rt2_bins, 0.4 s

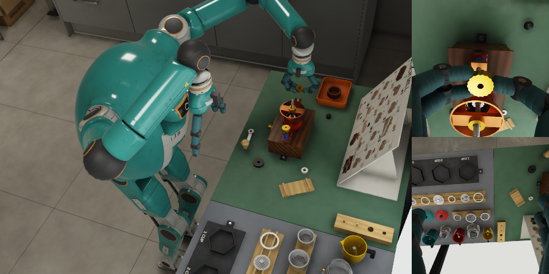R 375 -206 471, 1 0 -100, 0 100 0, 126, tips 0 -75 146, 12 74 147, -12 74 147. L 472 295 160, -2 0 -100, 100 1 -2, 18, tips 0 20 130, 12 -15 131, -12 -15 131. Base. Camera 789 -893 1352, -35 56 -75, 91 40 -12

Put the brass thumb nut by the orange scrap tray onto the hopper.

0 128 128 128 128 128 128 0 128 128 128 128 128 128 128 128 128 127 122 123 128 128 128 249 128 128 128 128 128 128 128 128 128 128 128 128
